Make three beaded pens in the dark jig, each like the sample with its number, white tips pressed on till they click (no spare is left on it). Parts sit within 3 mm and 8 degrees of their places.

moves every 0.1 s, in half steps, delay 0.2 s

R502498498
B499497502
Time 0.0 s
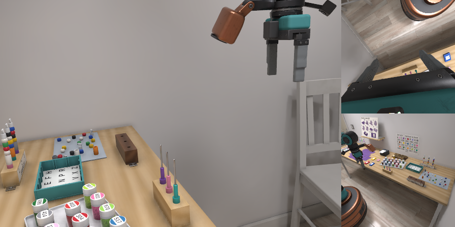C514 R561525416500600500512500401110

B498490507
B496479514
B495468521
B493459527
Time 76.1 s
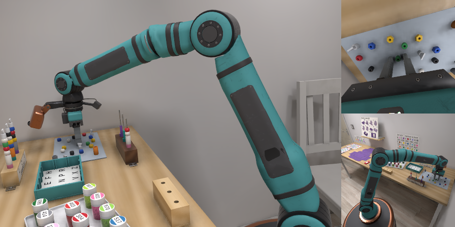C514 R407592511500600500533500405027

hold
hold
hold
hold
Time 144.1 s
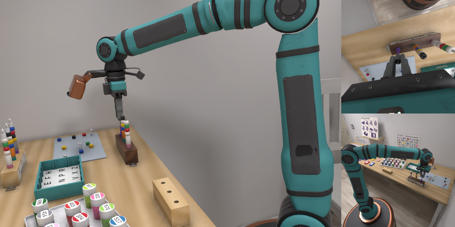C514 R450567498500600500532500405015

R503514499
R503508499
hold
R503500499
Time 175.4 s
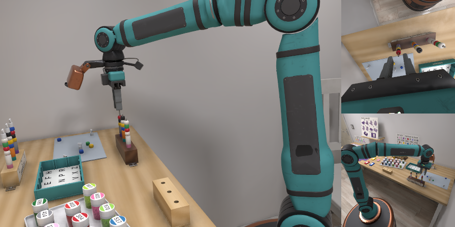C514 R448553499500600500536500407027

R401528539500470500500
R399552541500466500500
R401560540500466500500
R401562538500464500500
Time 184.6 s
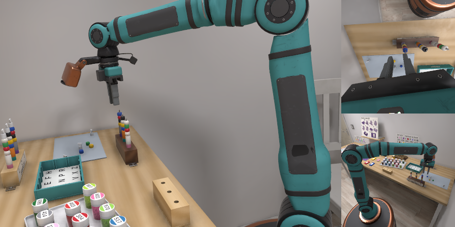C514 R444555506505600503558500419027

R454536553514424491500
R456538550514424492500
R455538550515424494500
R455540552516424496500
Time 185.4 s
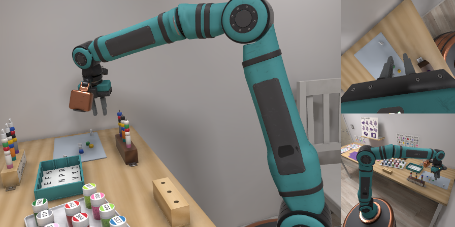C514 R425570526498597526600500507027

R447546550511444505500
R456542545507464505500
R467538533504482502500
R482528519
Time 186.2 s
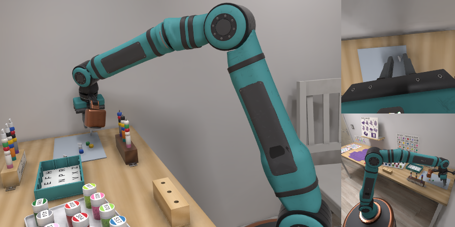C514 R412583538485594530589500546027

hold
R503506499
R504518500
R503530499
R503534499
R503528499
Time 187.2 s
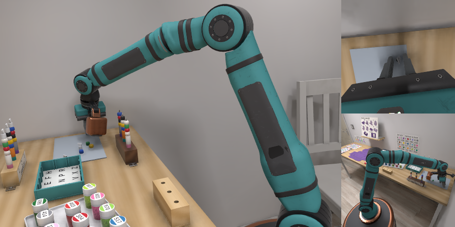C514 R412591538485594530589500546027

R503496499501500503473
hold
R503496499500500500500
hold
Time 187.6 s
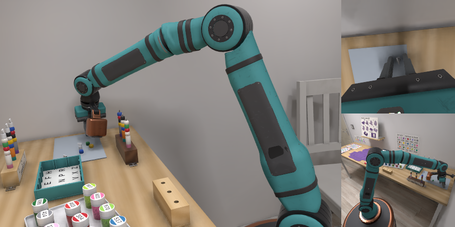C514 R412592538484594530589500546011

hold
hold
R502484501
R503466499
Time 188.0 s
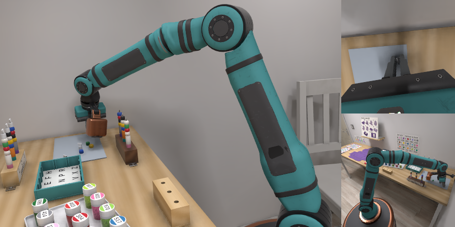C514 R412592538485594530589500546011

R508438495500504500500
R514416490500506500500
R521400480502510501500
R533398468502512501500
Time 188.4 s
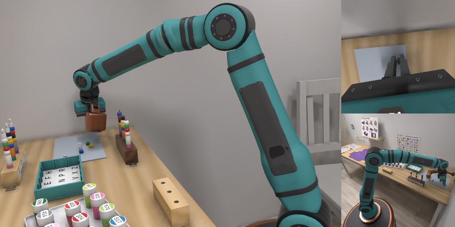C514 R413582537485594531590500544011

R547406453500514500500
R561418442500516500500
R571436433500516500500
R578450426500516500500
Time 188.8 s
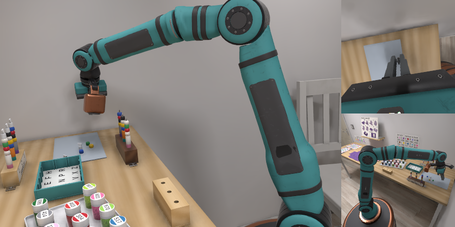C514 R421565529488594532593500536011

R579460422498516499500
R581464421498516499500
R580468422498514499500
R578470426500512500500
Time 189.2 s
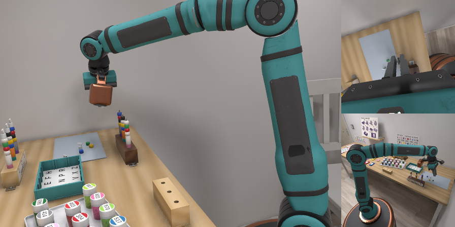C514 R435556515491594533597500526011

R569480432500508500500
R555494444500506500500
R536508465
R520516481
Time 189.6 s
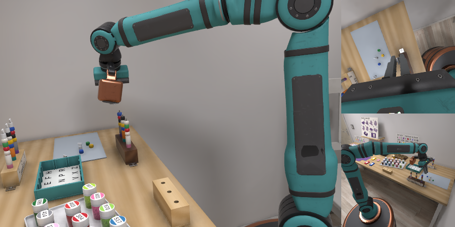C514 R448553502493594534598500520011

R510512493498500499500
R505504497
hold
hold
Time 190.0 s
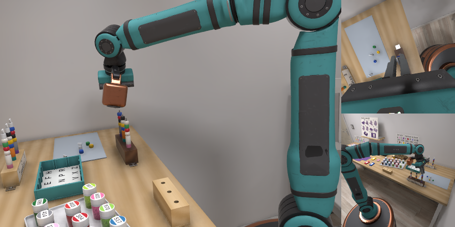C514 R450555499493594534598500519011

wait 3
R502502501
R502506501
R502510501
R502512499
R502512499
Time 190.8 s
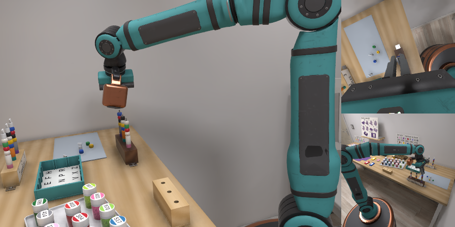C514 R450557500493594534598500519011

R502512499
R502514501
R502518501
R502518501
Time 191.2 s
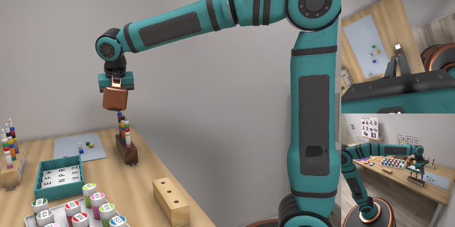C514 R450558499493594534598500519011

R504516499
R502518501
hold
hold
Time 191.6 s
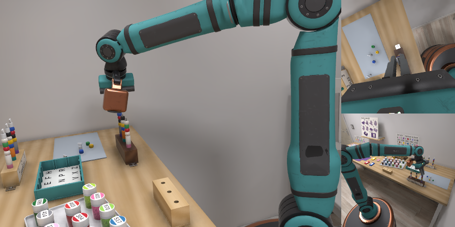C514 R450559499493594534598501519011

R501510502
R501502502
R503494503
R504488501
hold
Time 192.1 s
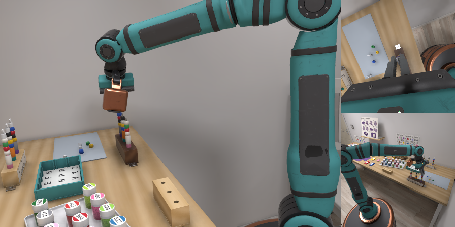C514 R450559500493594534598500519011

hold
hold
hold
R502502499
R502506499
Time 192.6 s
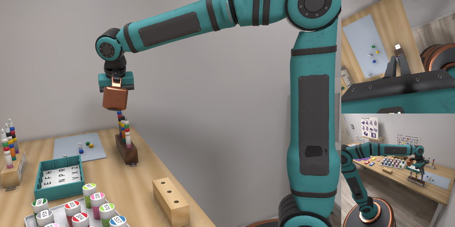C514 R450558500493594534598500519011

hold
R502500501500500500516
hold
hold
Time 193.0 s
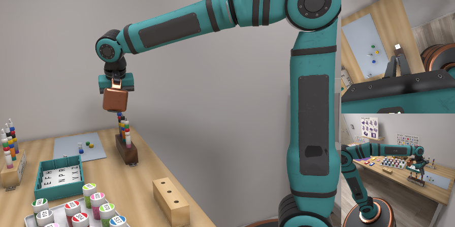C514 R450559499493594534598500519011

hold
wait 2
R502480499
R502462499500498500500
R497430495498494499500
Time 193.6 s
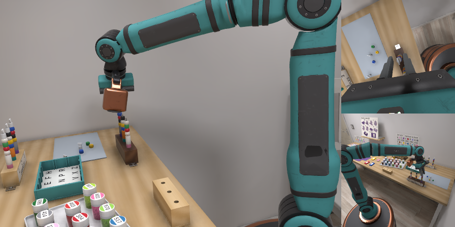C514 R450558500494594534598500519027

R487410488494488500500
R464404475490480499500
R441418460489472496500
R418452445487466495500
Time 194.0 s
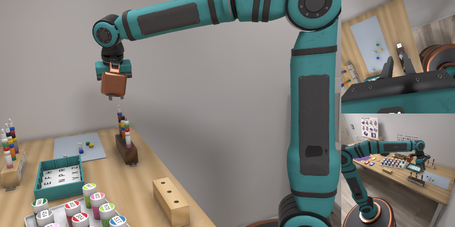C514 R447543497491595530596501526027

R404486433485464494500
R401516429486464493500
R402536429486462492500
R412556437486462492500
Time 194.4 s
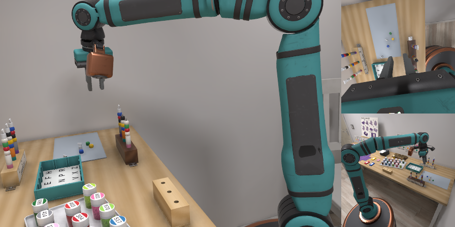C514 R430539486490598519588500547027

R422572444485462490500
R437590454486462489500
R453604462488464490500
R470614474490466490500
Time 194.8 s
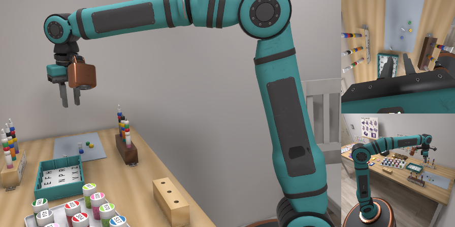C514 R414552475494599508573499568027

R481614482490470493500
R490602488492478494500
R495586494496486495500
R499562496
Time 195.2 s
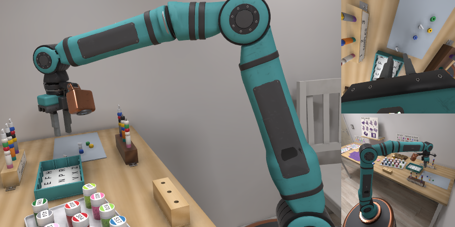C514 R409574471499600501558500581027

R502542499
R502520499
R503504501
hold
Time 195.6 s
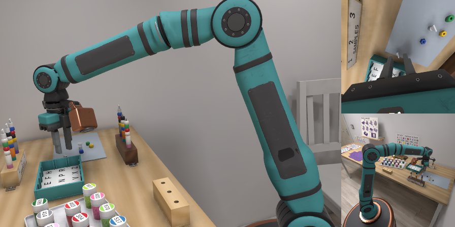C514 R408584470500600500556500583027

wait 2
R502508499
R502518499
R503530501
R503532501498500501500
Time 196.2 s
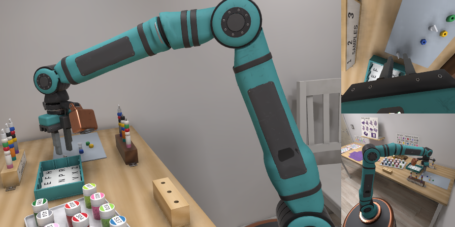C514 R408585470500600500556500583027

R503528501
R502520499
R502510499
hold
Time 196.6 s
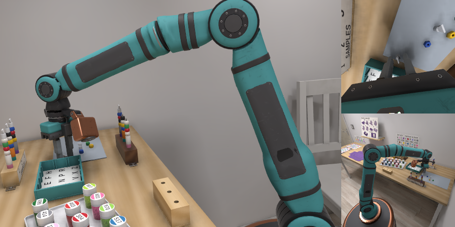C514 R408591471500600500556500583027

hold
R503496501500500500473
hold
hold
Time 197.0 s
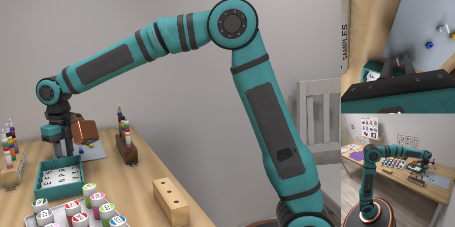C514 R408592470500600500556500583027

hold
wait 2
R503482501
R504462499500502500500
R514432500500510500500
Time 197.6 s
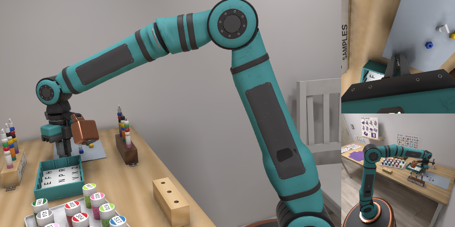C514 R408592471500600500556500583011

R528410498500518500500
R549396500500528500500
R570400499500534500500
R589414500500540500500
